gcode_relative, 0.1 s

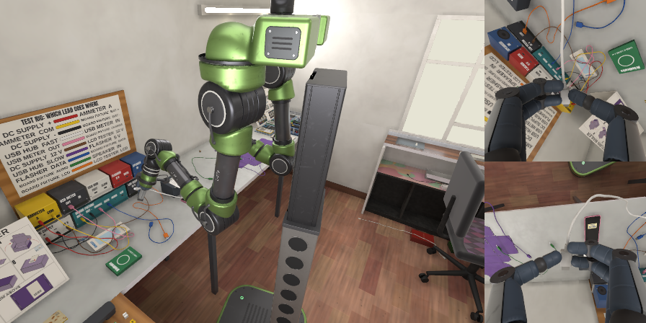R 335 -350 1102, 14 -6 -99, 25 97 -3, 9, tips 0 -13 128, 12 11 130, -12 14 131. L 540 74 1105, 62 -19 -76, -34 81 -48, 6, tips 0 13 129, 12 -11 131, -12 -11 131. Base. Camera -140 761 1757, 28 -82 -50, -94 -33 2

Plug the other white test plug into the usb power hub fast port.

T1 G91 G1 X0.9 Y1.2 Z0.1 A0.0 B0.0 C0.0 S0.0
T2 G91 G1 X0.9 Y1.2 Z-0.5 A0.0 B0.0 C0.0 S0.0
M100 (base) 18.5 2.6 0.0
